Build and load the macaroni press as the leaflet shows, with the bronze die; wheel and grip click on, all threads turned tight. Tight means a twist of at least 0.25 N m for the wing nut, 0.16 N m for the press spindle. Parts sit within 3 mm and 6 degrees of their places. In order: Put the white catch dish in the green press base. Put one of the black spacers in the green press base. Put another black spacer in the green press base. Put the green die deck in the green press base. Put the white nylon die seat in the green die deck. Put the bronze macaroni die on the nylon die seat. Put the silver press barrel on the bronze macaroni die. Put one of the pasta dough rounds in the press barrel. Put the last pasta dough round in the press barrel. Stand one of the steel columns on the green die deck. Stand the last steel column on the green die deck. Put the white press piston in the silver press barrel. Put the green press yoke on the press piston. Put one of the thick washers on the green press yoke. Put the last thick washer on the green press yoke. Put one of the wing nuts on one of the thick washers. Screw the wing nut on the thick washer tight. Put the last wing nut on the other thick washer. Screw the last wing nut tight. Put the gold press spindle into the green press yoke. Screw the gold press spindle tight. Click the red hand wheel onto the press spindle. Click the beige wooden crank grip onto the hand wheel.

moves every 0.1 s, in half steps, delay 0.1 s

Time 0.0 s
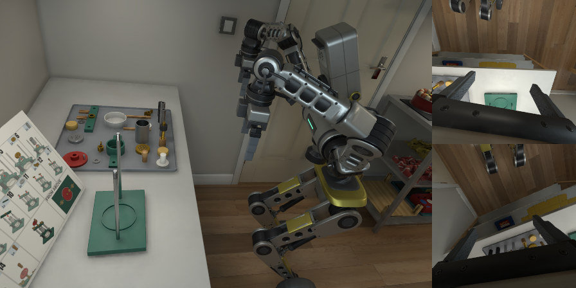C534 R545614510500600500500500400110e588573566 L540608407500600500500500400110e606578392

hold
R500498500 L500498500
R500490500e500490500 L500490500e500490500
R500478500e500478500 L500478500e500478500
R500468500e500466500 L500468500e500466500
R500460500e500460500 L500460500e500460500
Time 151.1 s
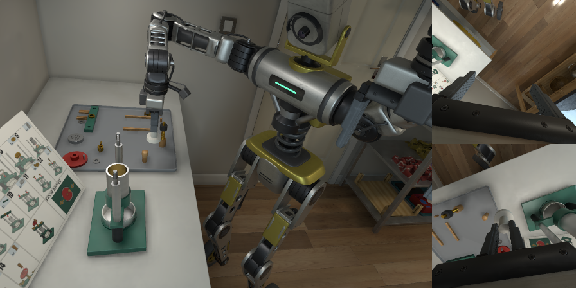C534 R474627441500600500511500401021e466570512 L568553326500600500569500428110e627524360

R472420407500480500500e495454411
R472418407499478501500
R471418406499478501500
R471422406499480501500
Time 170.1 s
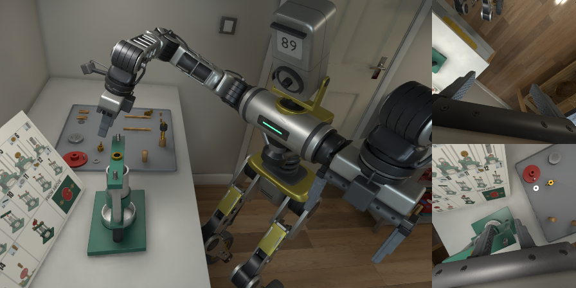C534 R445618416471596501505501600042e471577486 L568587326500600500569500428110e627558360

R436550603504536516500
R437550605505536514500
R437550605505534514500
R437552605505534514500
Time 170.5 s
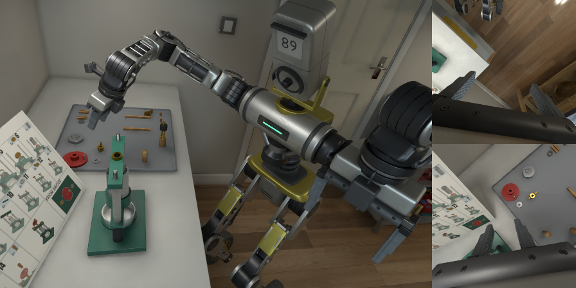C534 R431629439462592512531500595042e469584502 L568587326500600500569500428110e627558360

R437552605507534513500e503528550
R437550605510536513500
R438548606510536513500
R438550606510534513500
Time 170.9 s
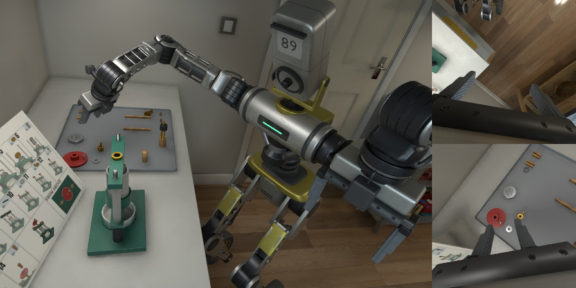C534 R417639461458587527554500584042e469590513 L568587326500600500569500428110e627558360

R438550606510534513500
R440550605511534512500
R441550603513536510500
R441550606513536510500e492536494
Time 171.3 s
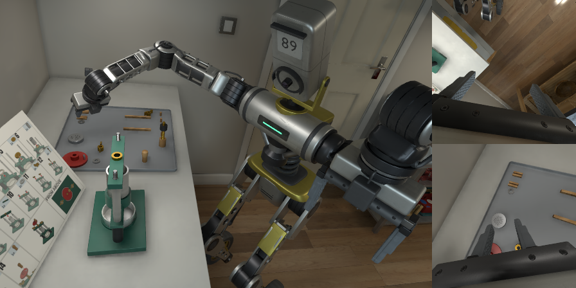C534 R404650484460580544574500567042e469597517 L568587326500600500569500428110e627558360

R443550605513534510500e488538484
R443550605514534509500
R449554588513530507500
R463564563510522504500
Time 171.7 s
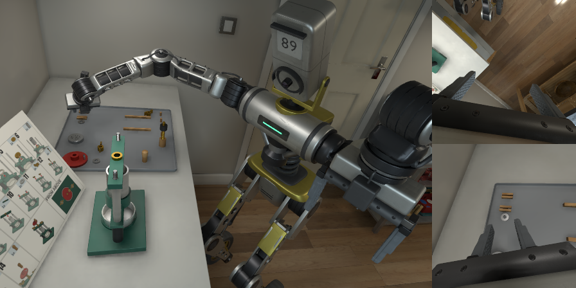C534 R392661507469573561589500546042e467604514 L568587326500600500569500428110e627558360

R478564535504512502500
R491552511
R499534499
R499516496
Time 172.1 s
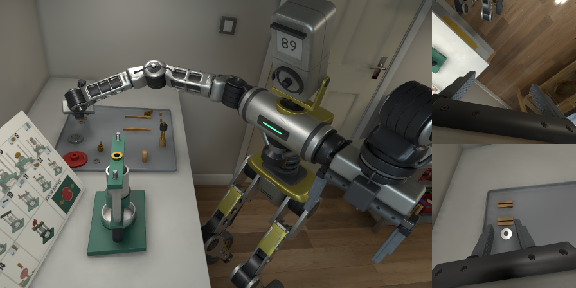C534 R387674517475569567594500535042e464612505 L568587326500600500569500428110e627558360

hold
hold
hold
R500512500501500501500
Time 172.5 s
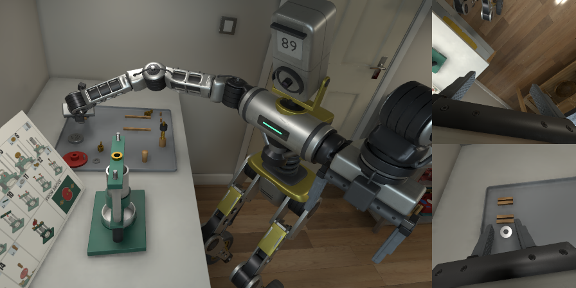C534 R387676516475570567593500536042e464613504 L568587326500600500569500428110e627558360

R499522499
R500524497
R500518497
R500512500
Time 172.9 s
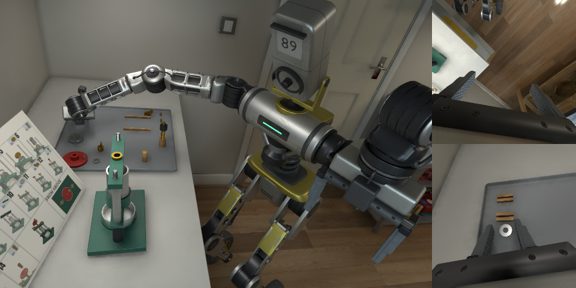C534 R387679516474569568593500536042e464615503 L568587326500600500569500428110e626558360

hold
hold
R500500500500500500496
hold
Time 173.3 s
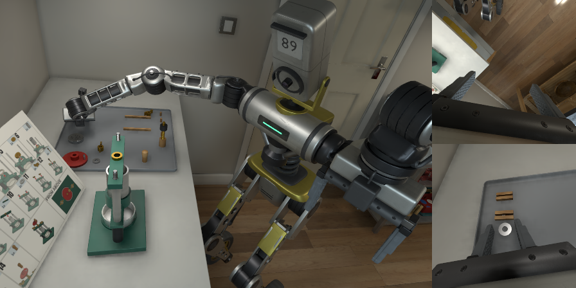C534 R387681516474569568593500536042e464616502 L568587326500600500569500428110e626558360

R500500500500500500496
R500500500499500499496
R500500500499500499496
R500502500500500500496
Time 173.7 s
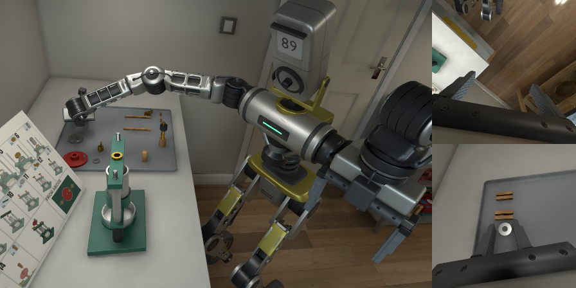C534 R387681516474569567593500536032e464616502 L568587326500600500569500428110e626558360

R500500500501500501496
R500500500500500500496
R500500500500500500496
R500500500500500500496
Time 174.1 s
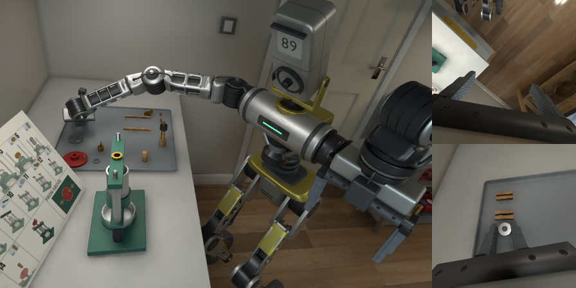C534 R387681516474569567593500536024e464616502 L568587326500600500569500428110e627558360

R500500500500500500496
hold
R500500500500500500496
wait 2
R500482500
R500458500
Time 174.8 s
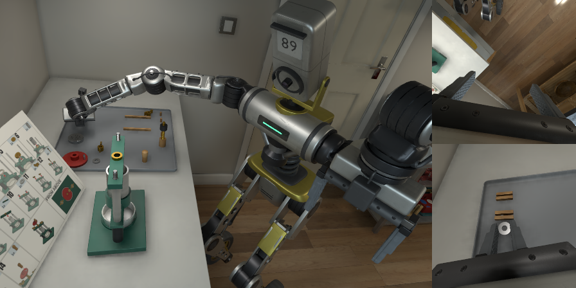C534 R387680516474569568593500536023e464616502 L568587326500600500569500428110e626558360

R500426500
R500402500
R504384496
R509378489500498500500
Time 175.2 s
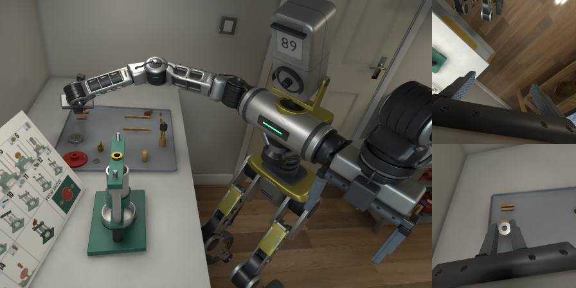C534 R387660515474569567593500536023e465606508 L568587326500600500569500428110e626558360

R519384465500490500500e511448526
R531400440500484500500e512452521
R546426415501480499500
R554450401501478499500
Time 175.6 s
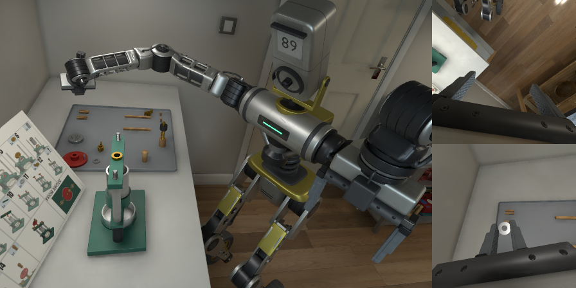C534 R392640506468570564590501544023e467598513 L568587326500600500569500428110e627557360

R559466391500474500500
R560472387500474500500
R559474385500474500500
R559476385501474499500e497474462
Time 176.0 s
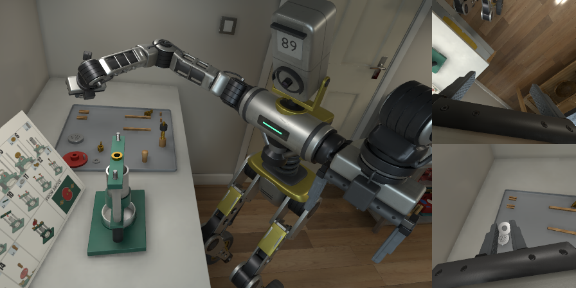C534 R404632483456569558580501560023e468594513 L568587326500600500569500428110e626558360

R562476385500472497500e498470458
R562476385499472499500
R560474387500474500500
R560476387500474500500e506462434
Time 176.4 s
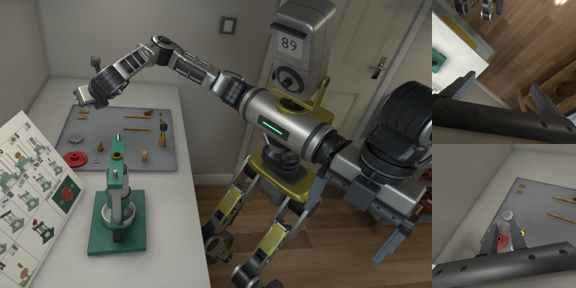C534 R417627459446569548566500575023e467588503 L568587326500600500569500428110e627557360

R560474387499472499500e513454430
R560472387499472499500e519452427
R560474387500474500500e523458423
R560474387500474500500e527464421
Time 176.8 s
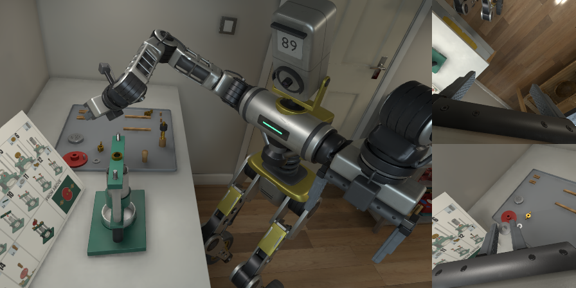C534 R430621435438569536550500586023e469580489 L568586326500600500569500428110e627557360

R562474385500472500500
R563472387500472500500
R563474387500472500500
R562474385499472499500
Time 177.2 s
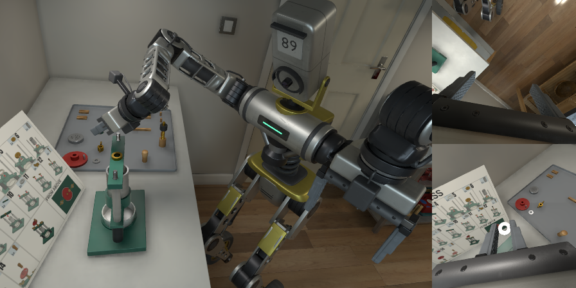C534 R444615410431569524532500595023e475574471 L568587326500600500569500428110e627557360

R562472385499472499500
R562472388500474500500
R557478395500476500500
R550486408499478501500
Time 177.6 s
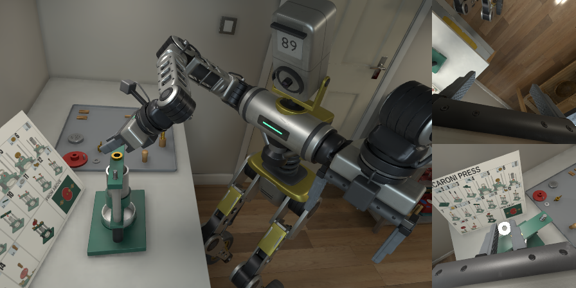C534 R457609386429570510513499599023e485572454 L568587326500600500569500428110e627557360

R531506443499484501500
R515524475
R502522493
hold
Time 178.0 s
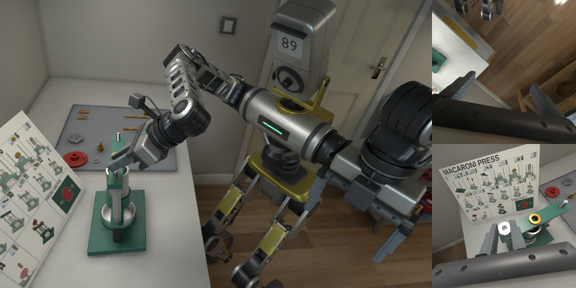C534 R463612375428569503504500600023e491574445 L568587326500600500569500428110e627557360

hold
hold
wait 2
R501506501
R504514502499500499500
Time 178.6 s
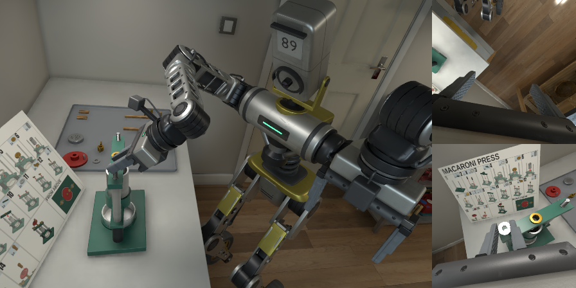C534 R463612375428569503504500600023e491575445 L568587326500600500569500428110e627558360

R504518502
R501516501
R500516500
R500516500
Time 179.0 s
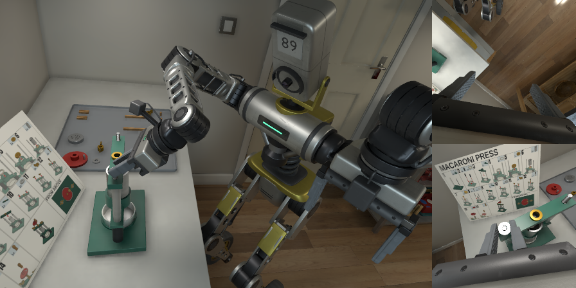C534 R463615376428570502504501600023e490576445 L568587326500600500569500428110e627558360

R500516500
R500514500
R500514500
R500514500
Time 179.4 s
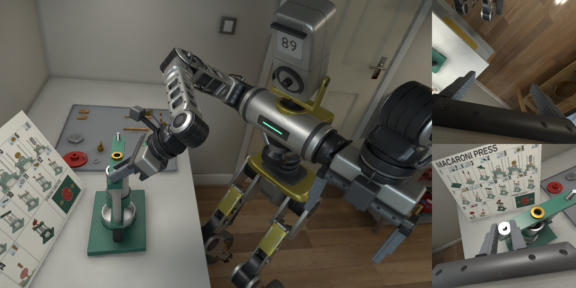C534 R463618376428570503504501600023e489577445 L568587326500600500569500428110e627558360

hold
R500504500
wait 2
R500504500501500499512
hold
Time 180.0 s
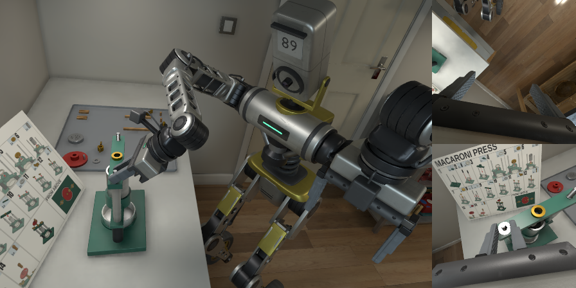C534 R463620376428569503504501600023e489578445 L568587326500600500569500428110e627557360

R499504501500500500500
hold
R500494500
R500476500
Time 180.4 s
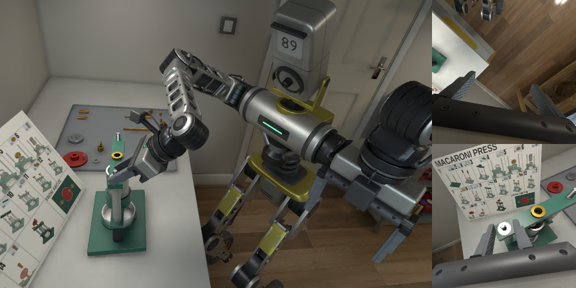C534 R463620376428569503504500600035e489578445 L568587326500600500569500428110e627558360

R494452508500500497500
R487434527500498492500e497464531
R471446556499498484500
R456482584499498476500
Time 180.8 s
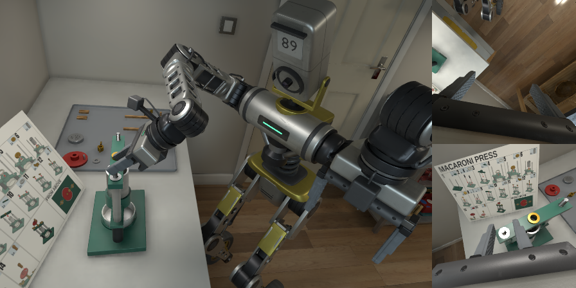C534 R462611378430571503503500600035e489574448 L568587326500600500569500428110e627557360

R445516602499498470507
R443528608499498467500
R445528608501498469500
R445528608501498469500
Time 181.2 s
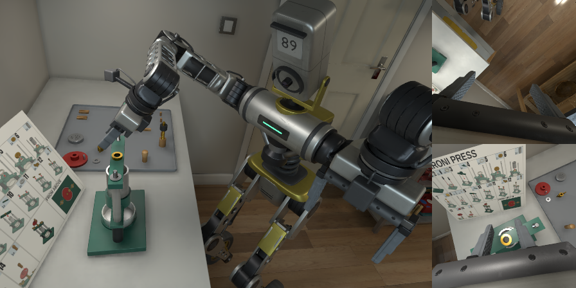C534 R451611398446584500502501600042e476574469 L568587326500600500569500428110e627557360

R445528608501498469500
R445528608501498469500
R447526606502498470500
R445526608502498470500
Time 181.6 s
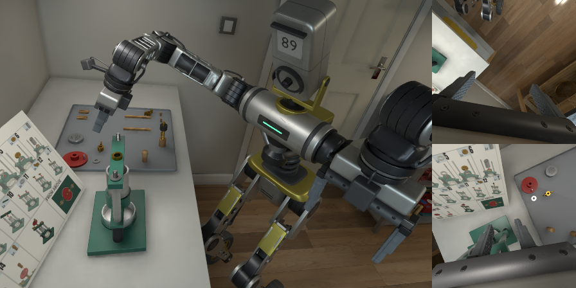C534 R440617421466594500500500600042e469581491 L568587326500600500569500428110e627557360

R447530604502498470500e497530564
R448538599501498472500e500528555
R456552587501498475500
R465570573500498480500
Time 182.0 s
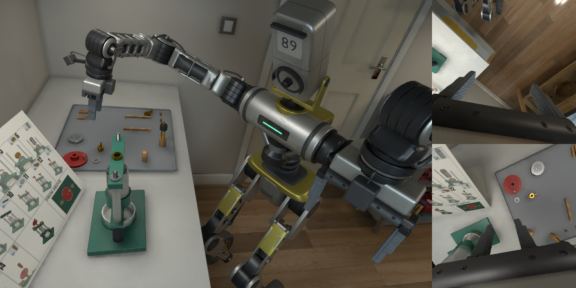C534 R429624443487599500498500600042e468588505 L568587326500600500569500428110e627558360

R473582553500498486500
R482590534502500490500
R491592517502500496500
R497590506
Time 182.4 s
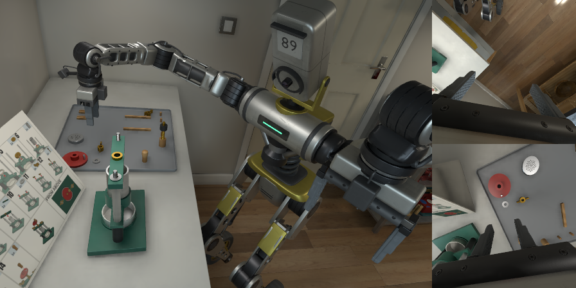C534 R423640456500600500497500600042e467596512 L568587326500600500569500428110e627557360

R500590503
R500590500
R500590500e496518496
R500586500e497518497
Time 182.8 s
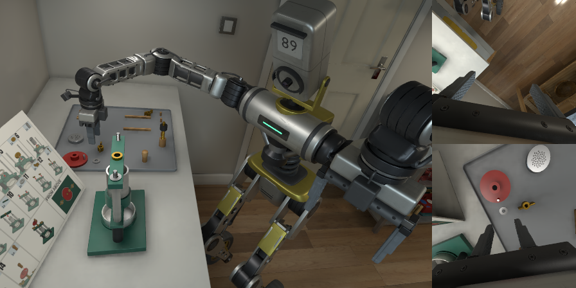C534 R422660456500600500497500600042e466603513 L568587326500600500569500428110e627557360

R500574500
R500556500
R500534500
R500514500
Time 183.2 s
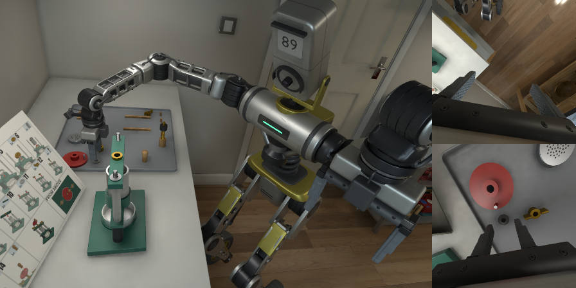C534 R422676456500600500497500600042e466607512 L568587326500600500569500428110e627557360

hold
hold
hold
R499510499
R499522499
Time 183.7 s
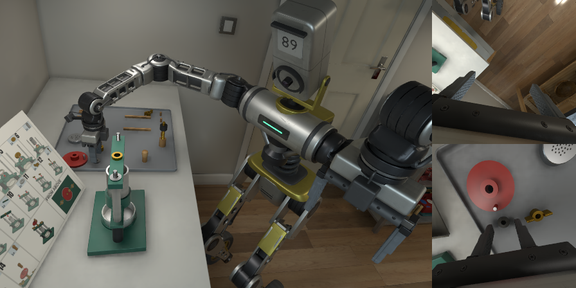C534 R422678456500600500497500600042e466607512 L568587326500600500569500428110e627557360

R499524499499502499500
R499518499
R500510500500500500500
hold
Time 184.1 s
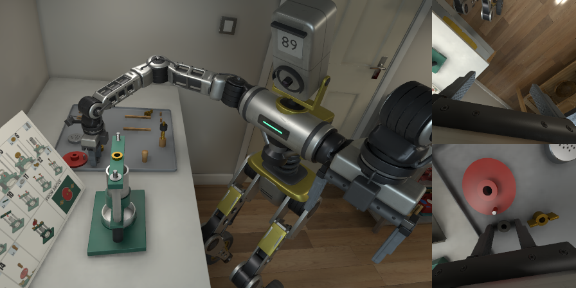C534 R422682456500600500498500600042e465609511 L568587326500600500569500428110e627557360

hold
R500502500500500500496
hold
R500502500500500500496
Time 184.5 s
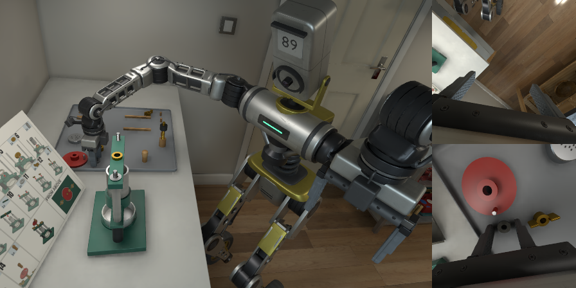C534 R422682456500600500497500600038e465609511 L568587326500600500569500428110e627557360

hold
R500502500500500500496
hold
R500502500500500500496
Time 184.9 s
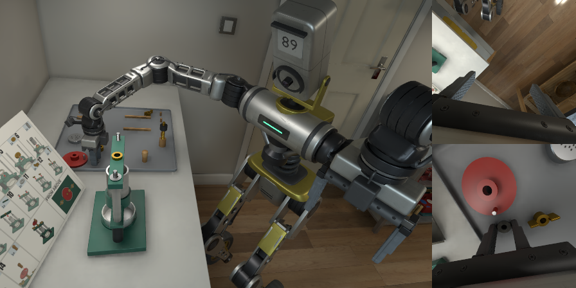C534 R422682456500600500497500600030e465609511 L568587326500600500569500428110e627557360

hold
R500502500500500500496
hold
R500502500500500500496
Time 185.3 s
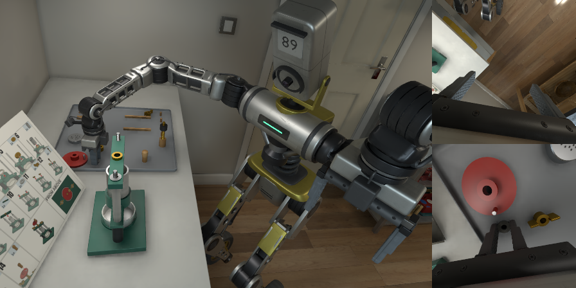C534 R422682456500600500497500600024e465609511 L568587326500600500569500428110e627557360

hold
R500502500500500500496
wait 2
R500498500 L500496500
R500488500e499486499 L500488500e499490501
R500474500500500500505e499470499 L500474500e500476500
R501458499e499458499 L500460500e500462500
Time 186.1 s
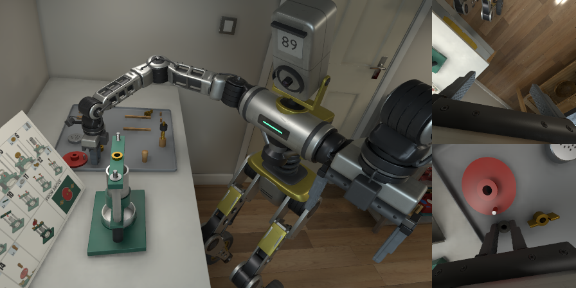C534 R422682456500600500497500600023e465608511 L568586326500600500569500428110e627556360

R500450500e500454500 L500450500e497454500
R500444500e501452501 L500444500e494452503
R500450500e501456501 L500450500e497456503
R500458500e500460500 L500458500e500458500
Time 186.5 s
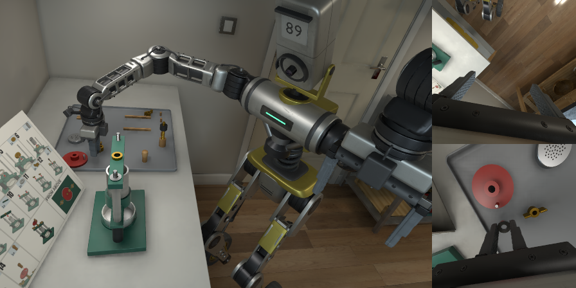C534 R422671456500600500497500600023e465598511 L568575326500600500569500428110e626547360

R500462500e499458499 L500462500e501458499
R500460500e499458499 L500462500e501458499
R500458500e500458500 L500458500e500458500
R500458500e500458500 L500456500e500458500
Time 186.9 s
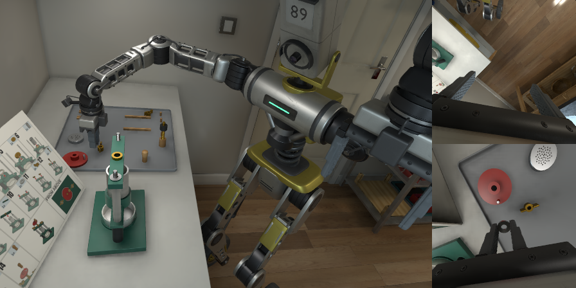C534 R422662456500600500497500600023e465589511 L568566326500600500569500428110e626538360

R500458500e500458500 L500458500e500458500
R500458500e500458500 L500460500e500458500
R500462500e500458500 L500462500e501460499
R500470500e500462497 L500470500e506462497
